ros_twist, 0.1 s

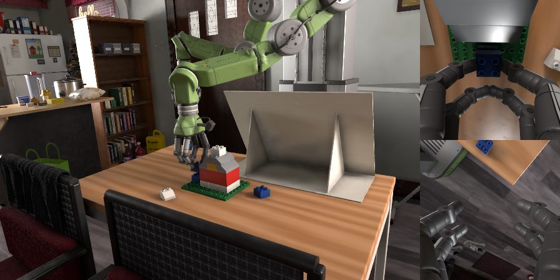R 174 -461 190, 0 0 -100, 75 -66 0, 68, tips 18 -42 146, 18 42 147, -18 42 147, -18 -42 147. L 460 -86 62, 0 0 -100, 99 16 0, 24, tips 19 18 146, 18 -23 146, -18 -5 141, -18 5 141. Base. Camera 991 600 358, -64 -72 -25, -74 67 -6

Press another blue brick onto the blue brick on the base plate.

right_twist: {linear: {x: 0.000, y: 0.000, z: 0.000}, angular: {x: 0.00, y: 0.00, z: 0.00}}
right_gripper: {position: 0.068}
right_thumb: {thumb_x: 0.000, thumb_y: 0.000, thumb_z: 0.000}
right_index: {index_x: 0.000, index_y: 0.000, index_z: 0.000}
right_middle: {middle_x: 0.000, middle_y: 0.000, middle_z: 0.000}
right_ring: {ring_x: 0.000, ring_y: 0.000, ring_z: 0.000}
left_twist: {linear: {x: 0.000, y: 0.000, z: 0.000}, angular: {x: 0.00, y: 0.00, z: 0.00}}
left_gripper: {position: 0.010}
left_thumb: {thumb_x: 0.000, thumb_y: 0.000, thumb_z: 0.000}
left_index: {index_x: 0.000, index_y: 0.000, index_z: 0.000}
left_middle: {middle_x: 0.000, middle_y: 0.000, middle_z: 0.000}
left_ring: {ring_x: 0.000, ring_y: 0.000, ring_z: 0.000}
cmd_vel: {linear: {x: 0.000, y: 0.000}, angular: {z: 0.00}}
